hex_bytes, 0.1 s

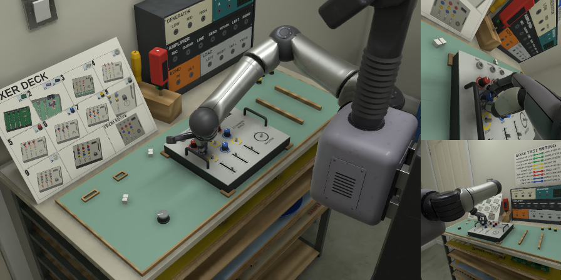R -21 910 1060, 5 100 4, -1 -4 100, 7, tips 13 30 104, 20 49 105, 5 51 104, -9 37 47. Base. Camera 970, 0 64 77, 100 0 0

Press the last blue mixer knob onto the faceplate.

8028037CA800800800FFF800800800800800800800800800800800800800800800
